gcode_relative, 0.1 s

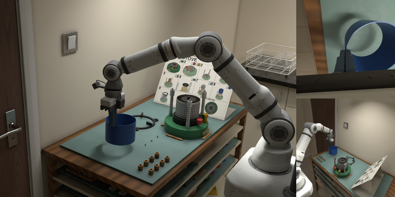R 643 253 151, 0 0 -100, 10 -100 0, 1. Base. Camera -226 1359 815, 50 -79 -36, -83 -55 5

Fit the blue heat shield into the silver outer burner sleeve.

G91 G1 X-0.6 Y-16.9 Z16.1 A0.0 B0.0 C0.0 S0.4
